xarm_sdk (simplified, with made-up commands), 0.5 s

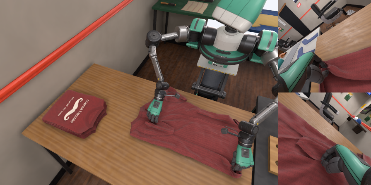R 622 -252 821, 6 0 -100, 100 1 6, 0, tips 17 49 121, 23 58 125, 4 55 124, -13 52 122, -28 54 110. L 724 209 830, 4 0 -100, -96 -27 -4, 0, tips 16 -40 122, 17 -55 124, 7 -45 63, -10 -43 56, -22 -42 51. Base. Camera 1207 -60 1746, -60 -31 -74, -43 90 -3
right.set_servo_cartesian([622.4, -251.7, 820.8, 176.6, 0.1, 90.5])
right.set_gripper_position(0)
right.move_thumb(17.4, 49.3, 120.7)
right.move_index(23.0, 58.1, 125.5)
right.move_middle(4.2, 55.0, 124.5)
right.move_ring(-12.5, 51.9, 121.6)
right.move_little(-27.8, 54.0, 109.5)
left.set_servo_cartesian([724.1, 209.0, 829.6, -177.6, -0.8, -74.5])
left.set_gripper_position(0)
left.move_thumb(16.1, -40.4, 122.3)
left.move_index(16.8, -55.0, 123.8)
left.move_middle(6.6, -44.9, 63.0)
left.move_ring(-10.2, -43.1, 55.9)
left.move_little(-22.1, -42.1, 51.1)
base.move(0.0, 0.0, 0.0)

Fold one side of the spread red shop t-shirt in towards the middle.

right.set_servo_cartesian([625.8, -248.6, 841.2, 175.7, 0.2, 90.5])
right.move_thumb(19.4, 73.2, 106.6)
right.move_index(20.0, 39.0, 117.3)
right.move_middle(5.0, 46.0, 120.4)
right.move_ring(-12.5, 51.4, 121.6)
right.move_little(-27.1, 53.2, 109.5)
left.set_servo_cartesian([724.2, 209.2, 829.7, -177.6, -0.8, -74.5])
left.move_thumb(19.1, -68.9, 107.1)
left.move_index(22.0, -26.7, 107.5)
left.move_middle(6.6, -44.3, 63.3)
left.move_ring(-10.7, -42.5, 55.6)
left.move_little(-21.4, -41.3, 51.6)
